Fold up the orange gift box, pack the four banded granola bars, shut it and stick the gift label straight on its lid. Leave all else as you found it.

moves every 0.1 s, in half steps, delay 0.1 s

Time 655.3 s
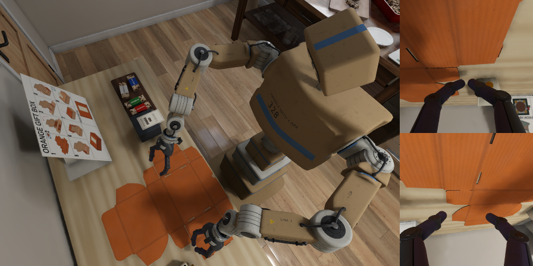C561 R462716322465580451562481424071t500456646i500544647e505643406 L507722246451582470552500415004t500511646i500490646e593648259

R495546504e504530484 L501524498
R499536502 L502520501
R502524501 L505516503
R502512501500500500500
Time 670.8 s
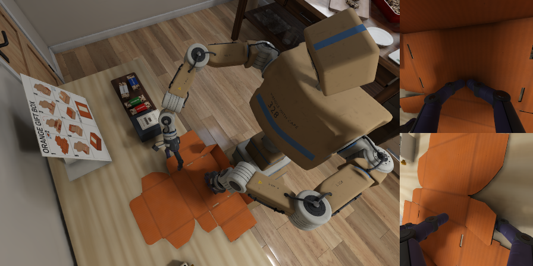C561 R482723327513580442444555562061t500461638i500538638e503643413 L521727308477596518549527417000t500506644i500490646e584647271

L504524501t500507504
Ri500498500 Lt500510505
Lt500512506
Lt500513507i500502501
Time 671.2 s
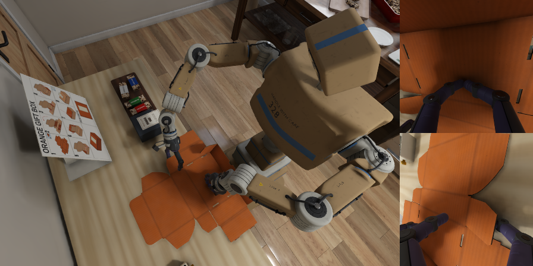C561 R482723327513580442444555562061t500461638i500539638e503644413 L522728307476596518549528417000t500503642i500489646e584647271

Lt500515508
Lt500516508
R501498502 Lt500518508i500502500
Lt500519508
Ri500497500 Lt500520509
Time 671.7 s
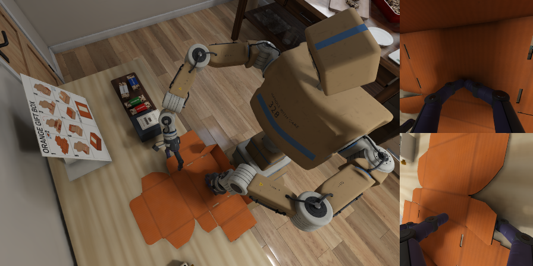C561 R482723327514580442444555562061t500461638i500538639e503644413 L521728307477596518549528417000t500504642i500490647e584647271

R500496500 Lt500522509
Lt500523509
Ri500498500 Lt500524509i500501500
Rt500503497i500499500 Lt500526509i500500499
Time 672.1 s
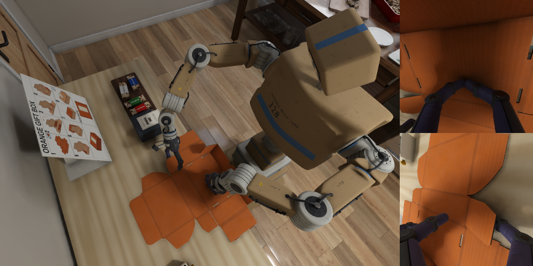C561 R482723327514580442444555562060t500461638i500538639e503644413 L521728307477596518549528417000t500505643i500490647e584647271

R501488496502500501500t500505493i500501500 Lt500527509
R502480487505500503500 L505524503t500527509
R511470474508502506500t500502496 Lt500527509
R523466462510502507500t500507498i500499500 Lt500527509
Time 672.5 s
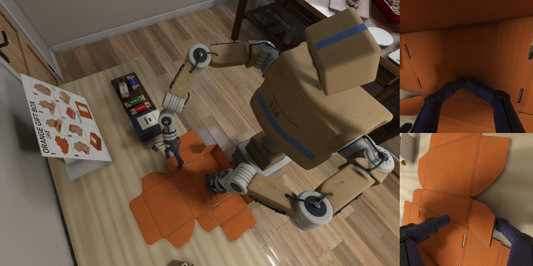C561 R482720324511582444444551564057t500466632i500540639e504641409 L521727308477596518549528417000t500506643i500490646e584647271

R530476454513502509500t500503503i500494499 Lt500528509
R533490449513504509500t500502505i500485497
R532506451510504507500t500505503i500477495 Lt500529509
R532518453508502506500t500511498i500475492
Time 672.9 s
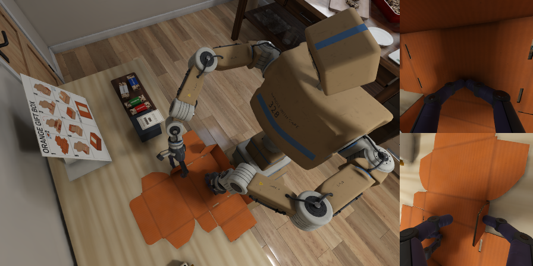C561 R489718314506587452442542570041t500471635i500529637e509637397 L521727308476595518549528417000t500506644i500490646e584647271

R528530459t500506499i500487497
R524536466t500506495i500489489 Lt500530509
R513524482t500498497i500509498
Rt500497497i500513499 Li500500501
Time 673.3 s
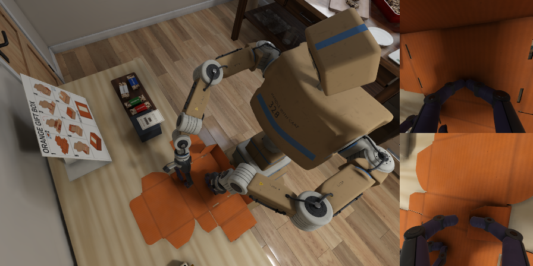C561 R493724307504588453442540571018t500479631i500513627e513642389 L521727308476595518549528417000t500506644i500490646e584647271

Ri500515502
Ri500511502 Lt500531508
hold
R499496504t500501500i500500501
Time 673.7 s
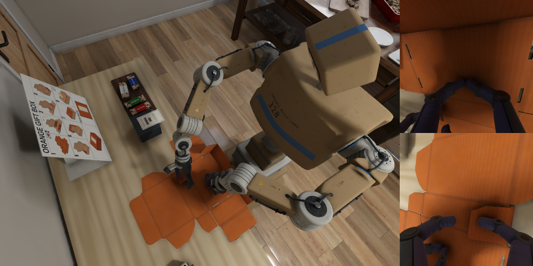C561 R493724307504588453442540571036t500475630i500528630e513642389 L521727308476595518549528417001t500507644i500490647e584647271

R492482515505502505500t500504499i500497499
R481468528512504507500t500509498i500491497
R477472538515504508500t500511496i500485494
R476482540515504508500t500510496i500486494
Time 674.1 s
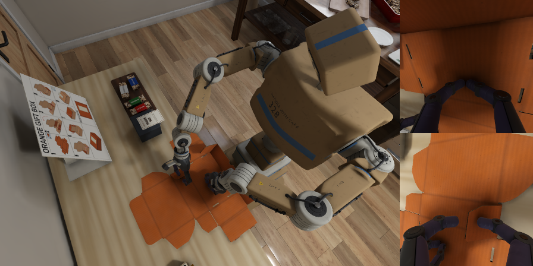C561 R489720313499591459442533574020t500484628i500520627e513637390 L521727308476595518549528417001t500507644i500490647e584647271

R477494538513504509500t500506498i500491497
R481504537510504507500t500505499i500494499 Lt500530509
R483508536510504507500t500505499i500494500
R484508532510502507500t500507498i500493499
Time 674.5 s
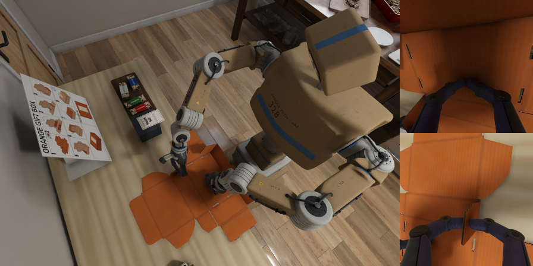C561 R485720321493594467443523579002t500491625i500510624e513634392 L521727308476595518549528417001t500507644i500490647e584647271

R491506519507502504500t500507499i500492499
Rt500505500i500496501
Rt500502502i500499502
Rt500502501i500497500
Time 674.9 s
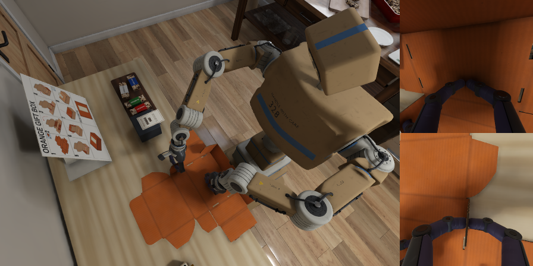C561 R483721324491595470443519580000t500494626i500510626e513634392 L521727308476595518549528417001t500508644i500490647e584647271

Rt500505498i500490495
R504500499t500508495i500486492
hold
Rt500510494i500484491
hold
Rt500511494
R506500500i500483490
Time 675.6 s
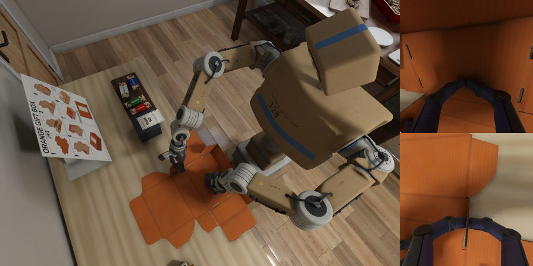C561 R483721324491595470443519580000t500494627i500510627e513634392 L521727308476595518549528417001t500508644i500490647e584647271

R514494506497498503500
R527490513495498505500
R534490517496500507500
R539492520496500507500
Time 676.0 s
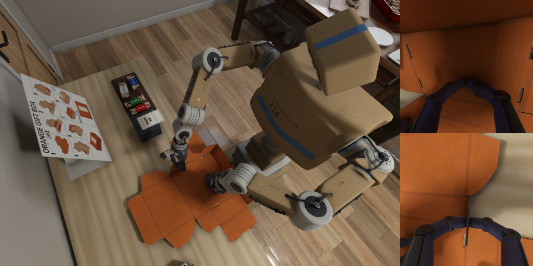C561 R485719325487594468443519580000t500495628i500510628e511630397 L521727308476595518549528417001t500507644i500490647e584647271

R541496521496498507500e485494534
R540502522496498507500e486498531
R540508522495500505500i500482487e490500524
R540514522495500505500e492502517 Lt500530508
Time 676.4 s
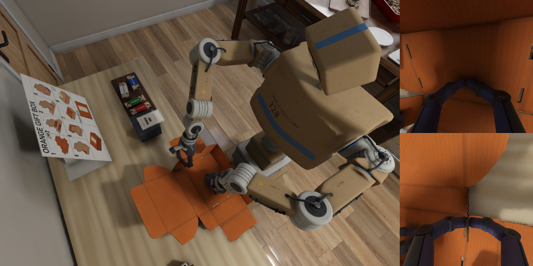C561 R492718329481592465441518579000t500495628i500510628e509628403 L521727308476595518549528417001t500507644i500490647e584647271

R537518521496500507500
R533522520496500507500
R530528516495500505500
R525528516495500505500
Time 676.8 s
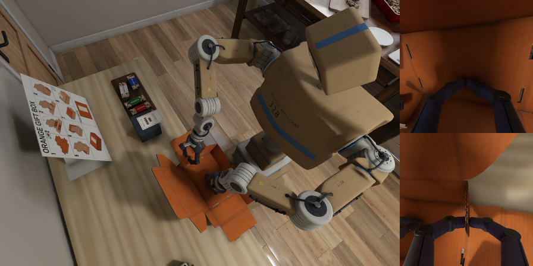C561 R498721333475589462440517578000t500495628i500511628e508629405 L521727308476595518549528417001t500508644i500490647e584646271

R517520510
hold
R505504503
Rt500507495i500486490
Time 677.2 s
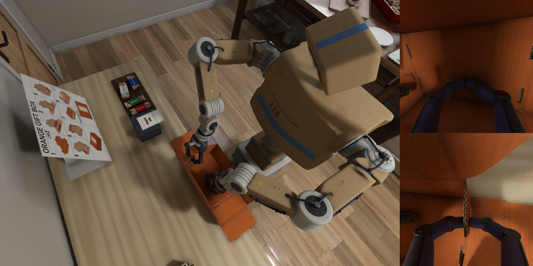C561 R500724334473588460439516578000t500495628i500510628e507630405 L521727308476595518549528417001t500507644i500490647e584647271

Rt500503498i500495497
Rt500499500i500501500
Rt500497500i500503500
Rt500495500i500505500
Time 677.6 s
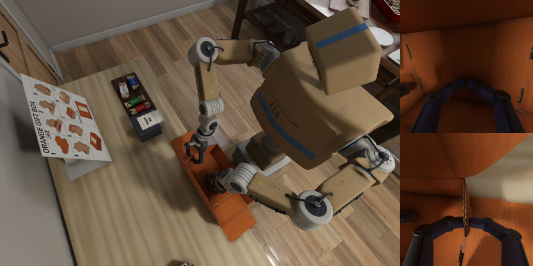C561 R501725335474588461439517578002t500493628i500512628e507631405 L521727308476595518549528417001t500508644i500490647e584646271

Rt500485502i500512501
Ri500508502
hold
Rt500498500
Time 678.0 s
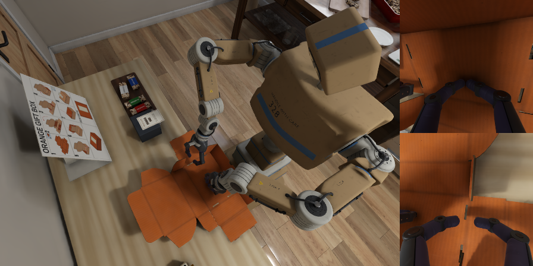C561 R501725335474588460439517578025t500479630i500521630e507631405 L521727308476595518549528417001t500508644i500490647e584646271

hold
R504494501
R518466512
R529440521499504498500
R520444519503518480500
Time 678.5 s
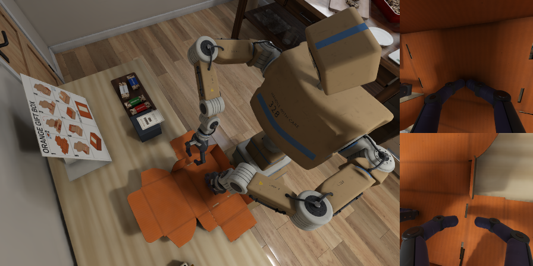C561 R503720336474588460440517578025t500479630i500521630e508626407 L521727308476595518549528417001t500508644i500490647e584646271

R503460512507534460500
R490472507508546448500
R487478504509550443500
R485480504508550441500
